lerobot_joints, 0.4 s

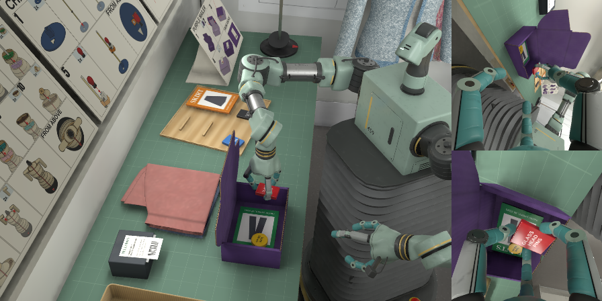R joints 98 20 -96 101 -116 104 89, 469 -45 122, 0 0 -100, -75 66 0, 47, tips 0 -29 146, 29 16 146, -28 16 146. L joints 67 95 -60 122 -61 57 -29, 398 308 241, 40 -75 -53, 71 -11 70, 80, tips 0 48 147, 41 -24 147, -41 -24 147. Torso joints 255. Base. Camera 961 969 1286, -25 -70 -67, -93 36 -2
{"right_j1.pos": 98.1, "right_j2.pos": 20.2, "right_j3.pos": -95.6, "right_j4.pos": 101.2, "right_j5.pos": -115.6, "right_j6.pos": 103.8, "right_j7.pos": 89.4, "right_grip.pos": 33, "right_thumb_x.pos": 0.0, "right_thumb_y.pos": -28.9, "right_thumb_z.pos": 145.7, "right_index_x.pos": 28.5, "right_index_y.pos": 16.3, "right_index_z.pos": 146.1, "right_middle_x.pos": -28.4, "right_middle_y.pos": 16.3, "right_middle_z.pos": 146.1, "left_j1.pos": 66.5, "left_j2.pos": 95.3, "left_j3.pos": -60.4, "left_j4.pos": 122.1, "left_j5.pos": -60.7, "left_j6.pos": 56.5, "left_j7.pos": -28.6, "left_grip.pos": 56, "left_thumb_x.pos": 0.0, "left_thumb_y.pos": 48.4, "left_thumb_z.pos": 146.9, "left_index_x.pos": 41.0, "left_index_y.pos": -23.8, "left_index_z.pos": 146.6, "left_middle_x.pos": -41.0, "left_middle_y.pos": -23.8, "left_middle_z.pos": 146.6, "t1.pos": 254.7, "forward.pos": 0.0, "left.pos": 0.0, "turn_left.pos": 0.0}

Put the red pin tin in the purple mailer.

{"right_j1.pos": 90.1, "right_j2.pos": 14.8, "right_j3.pos": -98.6, "right_j4.pos": 93.6, "right_j5.pos": -120.5, "right_j6.pos": 97.5, "right_j7.pos": 90.7, "right_grip.pos": 22, "right_thumb_x.pos": 0.0, "right_thumb_y.pos": -27.9, "right_thumb_z.pos": 144.8, "right_index_x.pos": 15.6, "right_index_y.pos": 13.9, "right_index_z.pos": 142.1, "right_middle_x.pos": -15.4, "right_middle_y.pos": 14.0, "right_middle_z.pos": 142.2, "left_j1.pos": 66.6, "left_j2.pos": 95.3, "left_j3.pos": -60.4, "left_j4.pos": 122.2, "left_j5.pos": -60.7, "left_j6.pos": 56.4, "left_j7.pos": -28.4, "left_grip.pos": 56, "left_thumb_x.pos": 0.0, "left_thumb_y.pos": 48.4, "left_thumb_z.pos": 147.0, "left_index_x.pos": 41.1, "left_index_y.pos": -23.8, "left_index_z.pos": 146.5, "left_middle_x.pos": -41.1, "left_middle_y.pos": -23.7, "left_middle_z.pos": 146.6, "t1.pos": 254.7, "forward.pos": 0.0, "left.pos": 0.0, "turn_left.pos": 0.0}
